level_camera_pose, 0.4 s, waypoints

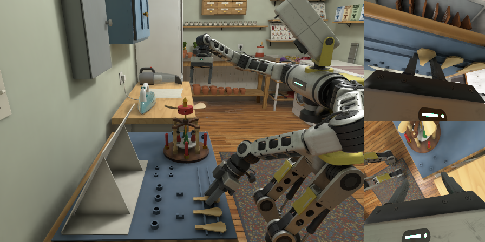R 95 265 1280, -8 94 -33, -97 0 25, 83. L 90 541 698, -57 82 -1, 1 0 -100, 33. Base. Camera 562, 0 35 94, 100 0 0
R524566570492594467403500525083 L523635424443582499501500400033 B500500500

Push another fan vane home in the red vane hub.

R524566570492594467403501525083 L523634424443582500501500400000 B501500500
